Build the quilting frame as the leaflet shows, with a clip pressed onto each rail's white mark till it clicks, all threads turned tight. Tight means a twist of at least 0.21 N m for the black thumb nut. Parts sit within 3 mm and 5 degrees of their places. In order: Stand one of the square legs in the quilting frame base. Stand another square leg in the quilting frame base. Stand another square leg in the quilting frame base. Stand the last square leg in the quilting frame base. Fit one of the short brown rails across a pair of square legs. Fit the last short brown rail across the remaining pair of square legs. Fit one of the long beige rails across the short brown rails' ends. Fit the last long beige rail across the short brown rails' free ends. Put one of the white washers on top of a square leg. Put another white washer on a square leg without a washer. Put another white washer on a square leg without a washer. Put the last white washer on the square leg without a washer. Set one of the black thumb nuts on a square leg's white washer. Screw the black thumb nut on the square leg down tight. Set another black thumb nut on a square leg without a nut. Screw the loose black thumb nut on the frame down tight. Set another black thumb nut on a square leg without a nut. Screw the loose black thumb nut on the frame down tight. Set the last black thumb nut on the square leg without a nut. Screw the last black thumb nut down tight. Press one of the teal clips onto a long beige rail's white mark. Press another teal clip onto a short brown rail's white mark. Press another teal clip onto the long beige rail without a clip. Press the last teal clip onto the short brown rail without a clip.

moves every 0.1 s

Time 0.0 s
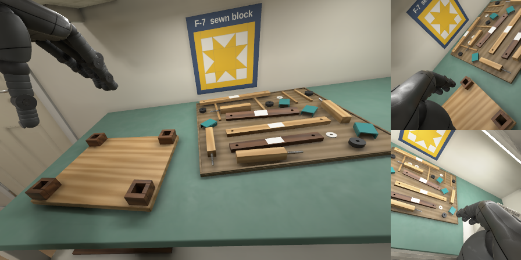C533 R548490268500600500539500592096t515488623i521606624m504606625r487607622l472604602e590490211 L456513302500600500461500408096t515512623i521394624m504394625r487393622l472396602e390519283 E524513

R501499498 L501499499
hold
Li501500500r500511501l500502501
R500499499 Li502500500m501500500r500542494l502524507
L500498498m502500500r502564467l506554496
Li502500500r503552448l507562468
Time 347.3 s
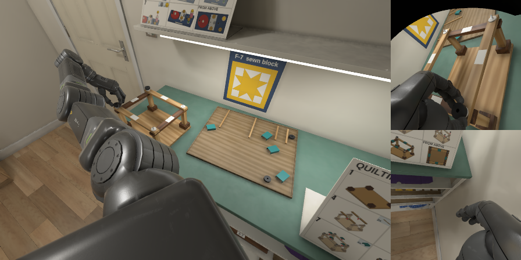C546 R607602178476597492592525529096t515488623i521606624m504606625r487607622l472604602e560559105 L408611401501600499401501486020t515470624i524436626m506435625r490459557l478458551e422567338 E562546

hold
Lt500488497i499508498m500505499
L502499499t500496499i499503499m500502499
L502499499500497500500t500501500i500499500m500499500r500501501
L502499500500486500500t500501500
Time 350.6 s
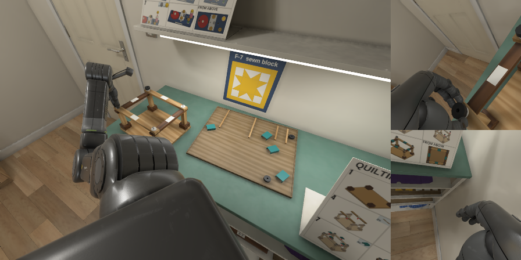C546 R607602178476597493592526529096t515488623i521606624m504606625r487607622l472604602e560559106 L408611401500600499547499412022t516471624i524435625m506435625r490460564l479461558e423602313 E562546

L500499500501553499500r500500497l501500497
L500499500500553499500t499486496m499508497r500500497
L500498500500554500500l500500498
L500499500501554500500r500500497l500500498
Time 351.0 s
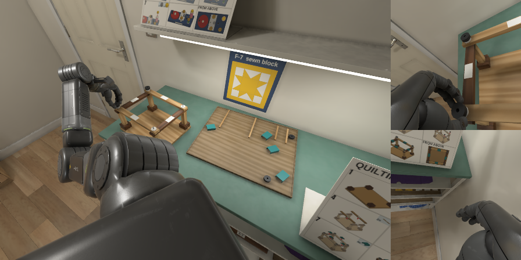C546 R607602179476597493592526529096t515488623i521606624m504606625r487607622l472604602e560559106 L408611401500600499476499403020t516470624i524435625m506435625r491460561l479461555e417596313 E562546

L500499501501554499500
L501498501500554499500r499500497l500499498
L501498501500552500500
L501498501500544500500
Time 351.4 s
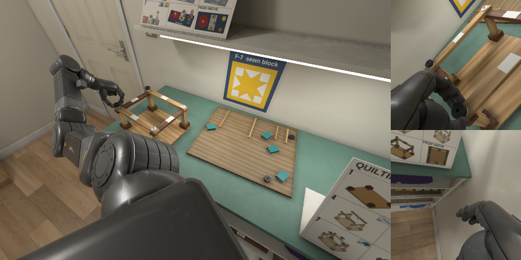C546 R607602179476597493592526529096t515488623i521606624m504606625r487607622l472604602e560559106 L408611402500600500416500445020t516470624i524435625m506435625r490460558l479460553e417581325 E562546

L502498500500533500500r500499499l500499498
L501498500500527500500
L501498500500525500500t499490497i499506498m501506498
L502498500500517501500t499492498r500498499l500499499
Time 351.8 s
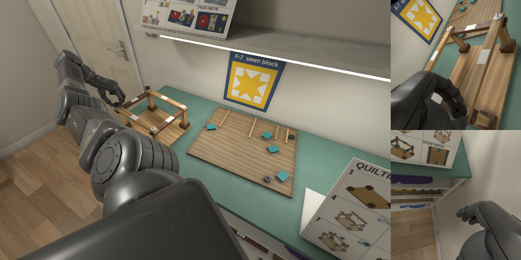C546 R607602178476597492592526529096t515488623i521606624m504606625r487607622l472604602e560559105 L407611402501600500401501484020t515470624i524435625m506435625r490459557l478459551e422566338 E562546

L502498499500507501500t499491497
L501499499i499505499m500505498
Lr500499499
hold
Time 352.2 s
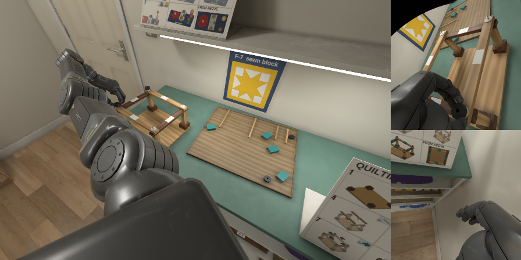C546 R607602178476597492592526529096t515488623i521606624m504606625r487607622l472604602e560559105 L408611402501600500400501491021t515471624i524435625m507434625r490458556l478458551e424563340 E562546

Lt500495499i500503499m500503499
L502498499500499500500t500499500i500501500m500501500r500500501
L502498499500494501500t500501500i500499500m500499500
L502499499499484502500t500502500i500498500m500498500
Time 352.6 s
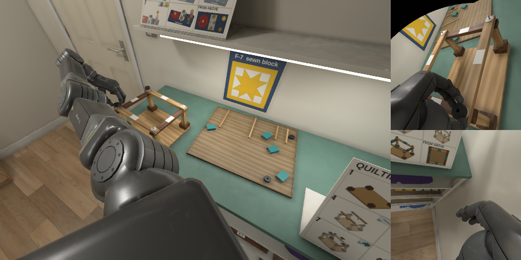C546 R607602178476597492592525529096t515488623i521606624m504606625r487607622l472604602e560559105 L408611402500600500401500489023t515472624i524435625m507434625r490457556l478458550e423566339 E562546

L502499499499475503500t500502500i500498500m500498500
L503499499499472504500t500503500i500497500m500498500
L503499500499466503500m500498500
L502499501499457502500r500501500l500500501
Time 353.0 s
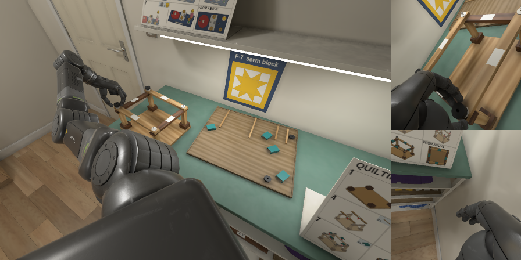C546 R607602178476597492592525529096t515488623i521606624m504606625r487607622l472604602e560559106 L408611402496600497413495451029t515475624i524431625m507431625r490457557l478458550e417579327 E562546

L501499500499449501500m500499500r500500503l500500503
L502498500499447501500t500501500i500499500r500502506l501503504
L502498499500447500500r500501504l500501504
L502498500500447500500l501503504
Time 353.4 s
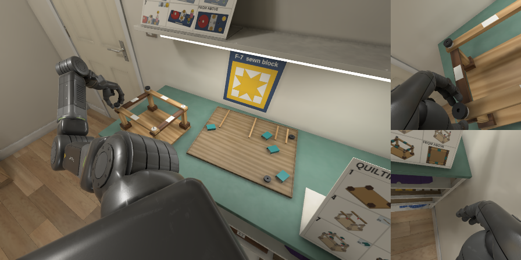C546 R607602179476597492592525529096t515488623i521606624m504606625r487607622l472604602e560559106 L408611402497600493458493409030t515476624i524431625m507430625r490459561l478460554e416591315 E562546

L501499500500447500500r500500502
L502499501500447500500l501501503
L501499500500447500500
L501499500500447500500r500500502
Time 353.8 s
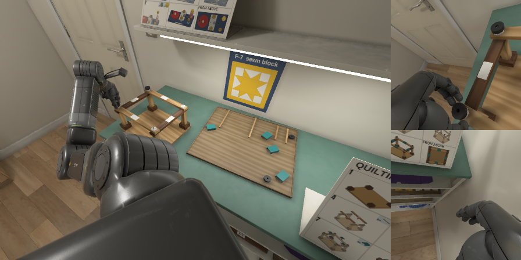C546 R607602179476597492592525529096t515488623i521606624m504606625r487607622l472604602e560559106 L408611402503600494539493408031t515476624i524430625m507430625r490459563l479461558e418597313 E562546

L501499500500447500500l500500501
L501499500500447500500r500500502l500500501
L501499500500459501500
L501498500499479501500r500501501
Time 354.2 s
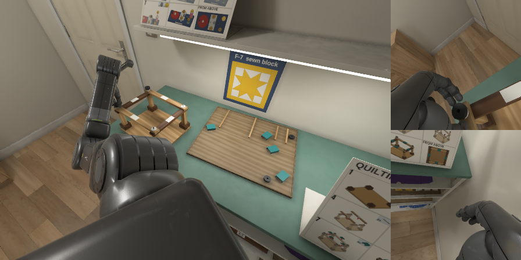C546 R607602178476597492592526529096t515488623i521606624m504606625r487607622l472604602e560559106 L408611402506600498588494453031t515476624i524430625m507430625r490459565l479461559e424597321 E562546

hold
hold
hold
L502499500500501500500t500497500i500503500m499504500
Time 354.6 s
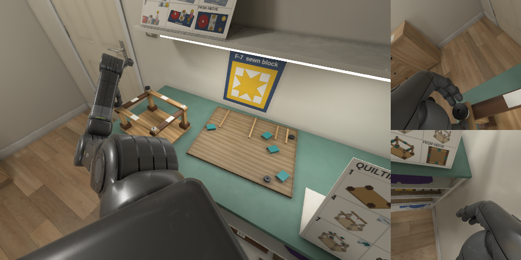C546 R607602178476597492592525529096t515488623i521606624m504606625r487607622l472604602e560559106 L408611402506600498591494458031t515476624i524430625m507430625r491460566l479461559e424597323 E562546

L502500500500502500500t500496500i500505500m499505500
L502500500500503500500m500505500
L501499500500508500500t500496500i499505500m500505500
L501499500500524500500t500501500i499505500m500501500
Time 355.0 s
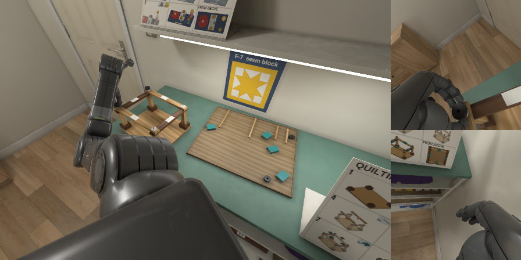C546 R607602178476597492592526529096t515488623i521606624m504606625r487607622l472604602e560559106 L408611402506600498589493455024t515473624i524434625m506434626r491460566l479461559e424597322 E562546

L502500499500541500500t501498499i499502499m500502499
L502500499500552500500t501491498i500504499m500503498r500499499l500499499
L501499499500554500500t501485496i499506498m500506497r500500497l501500497
L501499500500553500500t500485496i499507498m500506498
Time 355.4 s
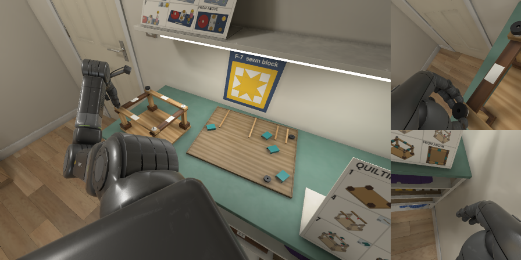C546 R607602178476597492592525529096t515488623i521606624m504606625r487607622l472604602e560559106 L408611402504600494551493414022t516472624i524435626m506436625r491460565l479461559e420598314 E562546

L501499500500554500500i499509497m500507497r500500497l501499497
L501498500501554499500m500507498r499500497l501500497
L501498500501554499500
L501498500500554499500t499486496r500500497l500500498
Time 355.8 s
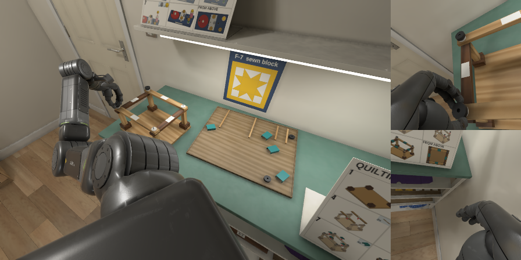C546 R607602178476597492592526529096t515488623i521606624m504606625r487607622l472604602e560559106 L408611401498600493470493405020t516471624i524436625m506437625r490460561l479461554e416592315 E562546

L501498500500554500500
L501498500500554500500
L502498499500552500500i498508498r500499498l500499498
L502498499500548500500
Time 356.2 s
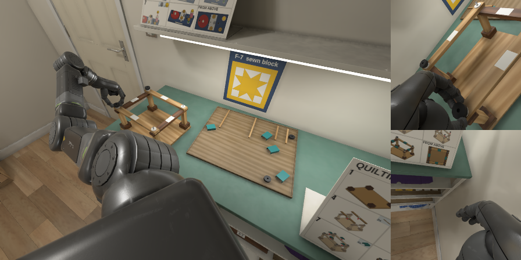C546 R607602178476597492592526529096t515488623i521606624m504606625r487607622l472604602e560559105 L408611402495600495418493443020t515471624i524436625m507437625r491460559l479460553e417579327 E562546

L501498499501542500500
L501498499500535500500t500491498i499506499m500505498r499499498l500499499
L501498499500520500500
L501498499500508501500r499499499
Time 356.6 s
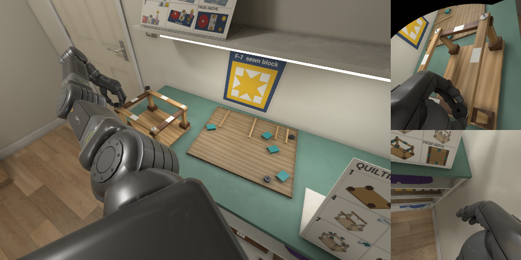C546 R607602178476597492592526529096t515488623i521606624m504606625r487607622l472604602e560559105 L408611402494600499400494495021t515472624i524435626m507436625r490459556l478459551e423565339 E562546

Lr500498499l500499500
hold
Lt500491498i499506498
L501498499500499500500t500496499i500503499m500502499r500501500
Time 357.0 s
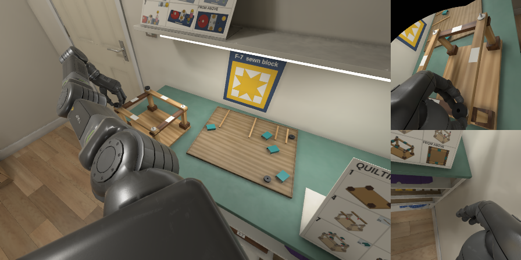C546 R607602178476597492592525529096t515488623i521606624m504606625r487607622l472604602e560559105 L408611402494600499400494496021t515472624i524435626m507436625r490457556l478458551e423565339 E562546

L502498499500498500500t500501500i500499500m500499500l500501500
L501499499501483496500t500501500
L500499499502462491500t500502500i500498500m500499500
L499499498504449489500t500502500i500498500m500498500
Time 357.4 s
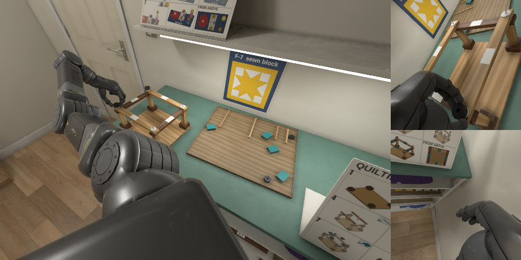C546 R607602178476597492592526529096t515488623i521606624m504606625r487607622l472604602e560559105 L408611402499600500404499472024t515473624i524434626m507434626r490458556l478459551e419573332 E562546

L500498498504448493500t500504500i500496500m500496500
L502499498503448496500t500503500
L504499499502447498500t500501500
L504499500501445499500i500498500m500498500r500502502l500500502
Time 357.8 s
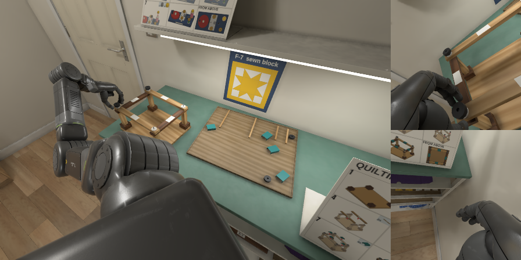C546 R607602179476597492592525529096t515488623i521606624m504606625r487607622l472604602e560559106 L408611402504600506456507411031t514476624i524430626m507430626r490458556l478459551e417593314 E562546

L503499500500443500500i500499499r500501506l501501503
L503499500500443500500t501500500r500501505l501502506
L503498500501444500500i500501500
L503498501501443500500r500499504l500500503
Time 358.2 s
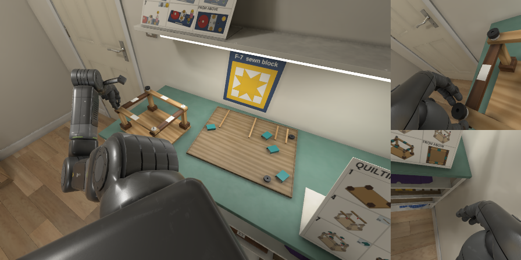C546 R607602179476597492592525529096t515488623i521606624m504606625r487607622l472604602e560559106 L408611402498600507532508406032t515476624i524429625m507429626r490460561l478461557e420602307 E562546

L502499501500443500500t500501500l500500502
L502499502499443500500
L501499502499442500500r500500502l500500502
L501499501499452501500l501500501
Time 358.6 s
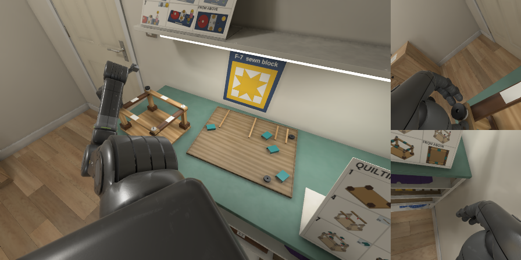C546 R607602179476597492592526529096t515488623i521606624m504606625r487607622l472604602e560559106 L408611402494600505590507456032t515477624i524430626m507429626r490459565l478461559e427604318 E562546

L501499500499473501500r500501501l501500501
Lr500501501
L500499499499499500500
hold
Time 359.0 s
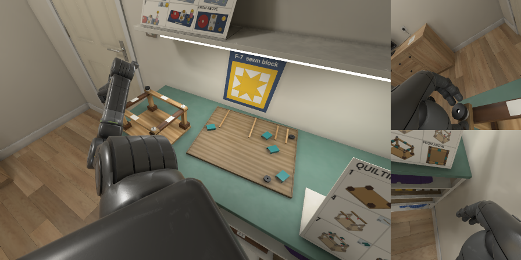C546 R607602178476597492592525529096t515488623i521606624m504606625r487607622l472604602e560559106 L408611402493600503595508470032t515477624i524430626m507429626r490460566l479461559e430602323 E562546

Lt500499501i500503500m500503500
L502499500t500496501i500506500m500506500
L502499500500501500500i500506500
L502499500500503500500t500494500i500507500m500506500
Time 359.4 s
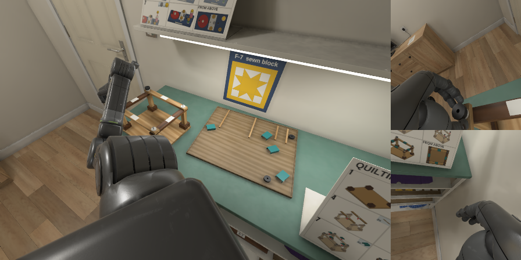C546 R607602178476597492592526529096t515488623i521606624m504606625r487607622l472604602e560559105 L408611402493600503595508469024t515474625i524435626m507434626r490460566l479461559e430602323 E562546

L501499499500508500500t500493500i500507500m500506500
L501500499500525500500t500496499i499503499m500502499
L501500498499545500500t501490497i499504498m499503498r500500498l500500499e483507466
L500500498500556500500t501484495i498506497m499506497r500500497l500500497
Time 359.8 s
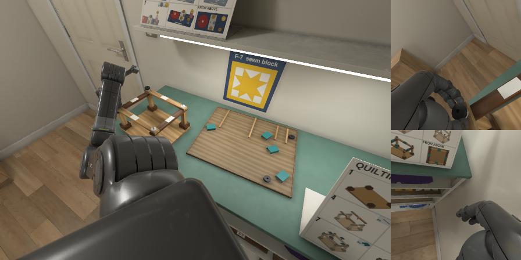C546 R607603178476597492592526529096t515488623i521606624m504606625r487607622l472604602e560559105 L408611401495600504573507432021t516472625i524436626m506436625r490460565l479461559e427604317 E562546

L499499498500560500500t501483495i498508497m499507497
L499499499501560500500t500484495i498510497m500508497r500500497
L499499499501561500500r500500497l501499498
L499499500501560499500t499485495l501499498
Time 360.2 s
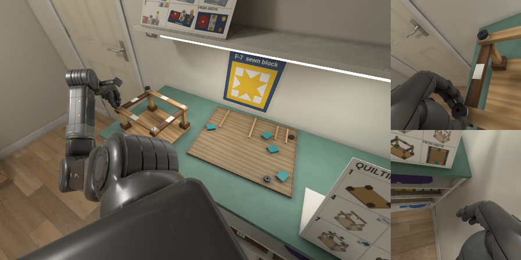C546 R607603179476597493592525529096t515488623i521606624m504606625r487607622l472604602e560559106 L408611401499600507509507401019t517471624i524436626m506436625r490460562l479460556e419602307 E562546

L499499500500560499500r500500497l501499498
L499498500500560499500l500500498
L499498501501558500500t498485496r500499497l500500498
L500498501501551499500
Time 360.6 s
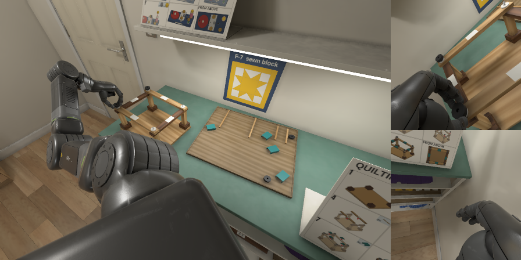C546 R607603178476597492592526529096t515488623i521606624m504606625r487607622l472604602e560559106 L408611401505600505427507432020t516471624i524436626m506436625r490460559l479460553e414588316 E562546

L500498500500543500500r500499498l500499498
L500498500500536500500
L501498500500529500500r499499498
L502498500500517500500
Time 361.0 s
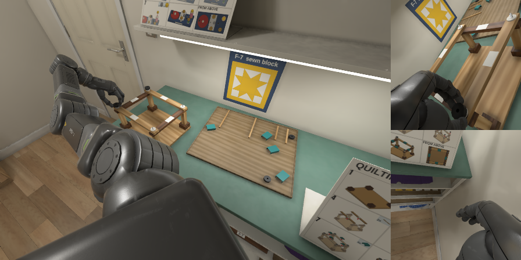C546 R607603178476597492592526529096t515488623i521606624m504606625r487607622l472604602e560559105 L407611401508600502405508468020t515471624i524436626m506436625r490459557l479459552e418572332 E562546

hold
Lr500498499
hold
Lt500487496i499508497m500507497r500499500
Lt500494499i500503499m500503499r500501500
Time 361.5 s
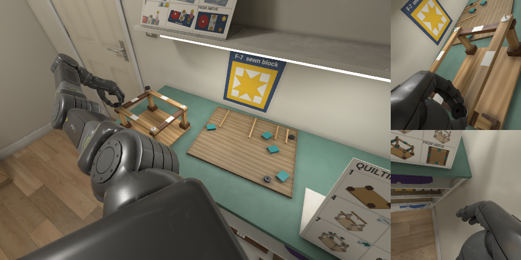C546 R607602178476597492592525529096t515488623i521606624m504606625r487607622l472604602e560559105 L408611402508600502404508474020t515471624i524437625m506436625r490457556l478459551e419570334 E562546

L502498499499498501500t500501500i500499500m500499500
L502498500498488503500t500501500
L503499500497476506500t500501500i499498500m500498500
L503499499497469507500t500502500i500498500m500498500
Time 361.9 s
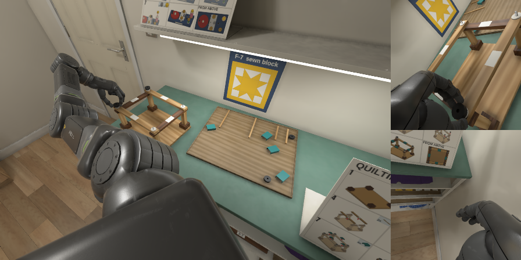C546 R607602178476597492592525529096t515488623i521606624m504606625r487607622l472604602e560559105 L408611402503600500409503458024t515473625i524435626m506434626r490458556l478459551e417576328 E562546

L503499499496464507500t500504500i500495500m500495500r500500501
L503499500496455505500t500504500i500494500r500502503l500501504
L503499501497446503500i500496500r500501506l500501503
L502498501499442501500t500501500i500499500r500501504l501502504
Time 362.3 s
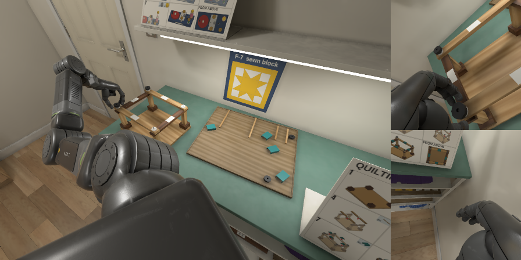C546 R607602179476597492592525529096t515488623i521606624m504606625r487607622l472604602e560559106 L408611402497600495441494420032t514477625i524429626m506430626r490459558l478459553e414587316 E562546

L501498500500442500500r500500503l501501504e503522481
L501499500501442500500m500501500r500500502l500501504
L502499500500441500500r500500502l500500503
L502499500500442500500r500500502
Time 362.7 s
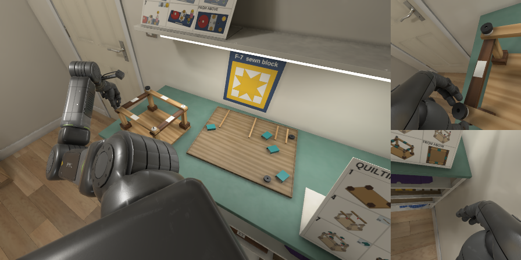C546 R607602179476597492592525529096t515488623i521606624m504606625r487607622l472604602e560559106 L408611402502600494527493404033t514477625i524429626m506430626r490460563l478461558e415594311 E562546

L501499500500442500500r500500502
L500499500500442500500r500500502l500500501
L501498501500451500500r500500502
L501499500499471500500
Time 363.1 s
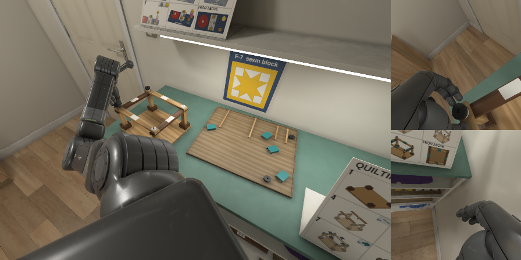C546 R607602179476597492592525529096t515488623i521606624m504606625r487607622l472604602e560559106 L408611402506600498583494444032t514477625i524429626m506430626r490460565l478461559e421595319 E562546

hold
hold
hold
Lt501497500i500503500m500502500
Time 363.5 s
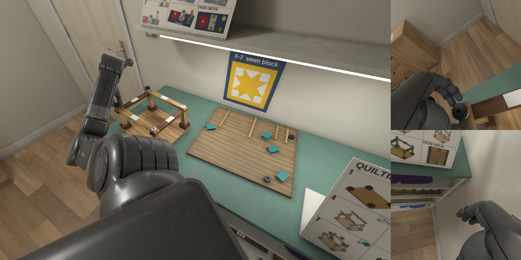C546 R607602178476597492592525529096t515488623i521606624m504606625r487607622l472604602e560559106 L408611402507600498591493458032t514477625i524429626m506430626r490460566l478461560e422595321 E562546

L502499500500502500500t501494500i500506500m500506500
L502499500500504500500i500506500
L502499500500508500500t500494500i500506500m500506500
L502499500500524500500t500499499i500502499m500501499e490500485
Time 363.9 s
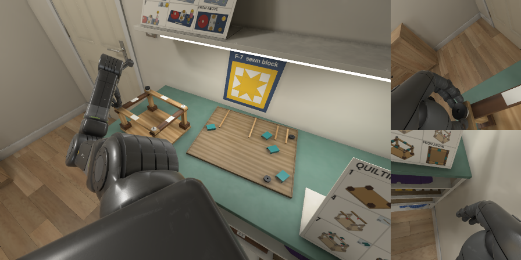C546 R607602178476597492592526529096t515488623i521606624m504606625r487607622l472604602e560559105 L408611402506600497588493453023t515473625i524435626m506435626r490460566l478461560e421595320 E562546

L502499500500541500500t500493498i499504499m500503498r500500499l501500499
L501499499500551500500t501487496i499506498m500505497r500500497l501500497
L501499499500554500500t501483495i498508497m500507497
L501499500501554500500m500507498r500500497
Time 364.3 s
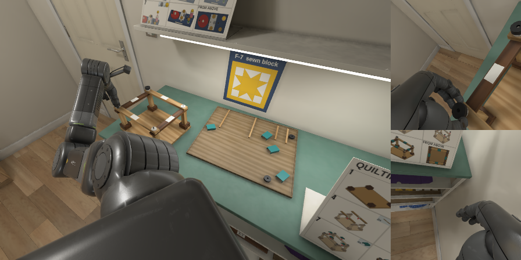C546 R607602178476597493592525529096t515488623i521606624m504606625r487607622l472604602e560559106 L408611401503600493543492410020t516471624i524435625m506436625r490460563l479461557e416594312 E562546

L501498500501554500500t500485496i499509498r500500497l501500497
L501498500501554500500
L501498500500553499500i499509498r500500497
L501498500500553499500t499486496r500500497l500500498
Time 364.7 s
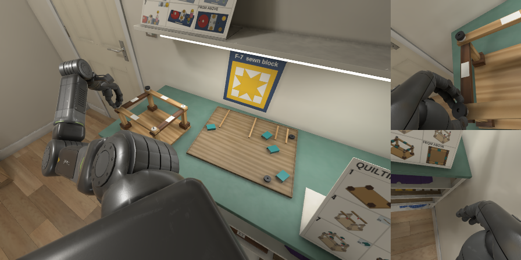C546 R607602179476597493592525529096t515488623i521606624m504606625r487607622l472604602e560559106 L408611401498600493470493405020t516471624i524435626m506436625r491460560l480461555e413589313 E562546

L501498500500554500500
L501498500501554500500
L501498500501553500500r499499498l500499498
L501498500500549500500
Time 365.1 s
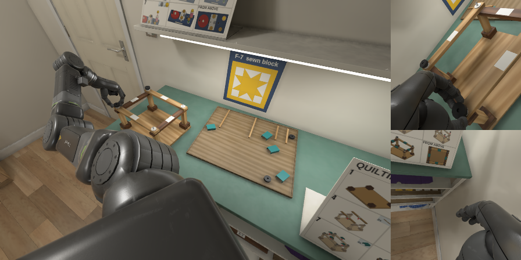C546 R607602178476597492592526529096t515488623i521606624m504606625r487607622l472604602e560559105 L408611402495600496414494450020t516471624i524435626m506436625r490460558l479460553e415577326 E562546

L501498499500543500500
L502498499500535500500
L502498499500519501500r500498499l500499499
L501498499500507501500
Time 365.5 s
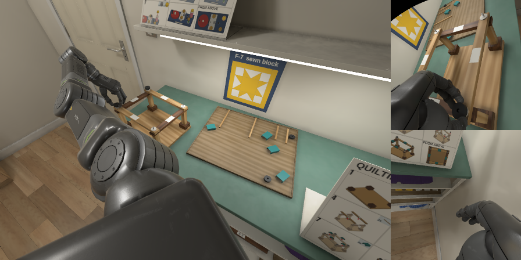C546 R607602178476597492592526529096t515488623i521606624m504606625r487607622l472604602e560559105 L408611402494600499400494495020t516471624i524435626m506436625r490459557l479459551e422565338 E562546

hold
hold
L502498499500499500500t500488497i499507498m500506498
L502498500500495500500t500495499i499503499m500503499
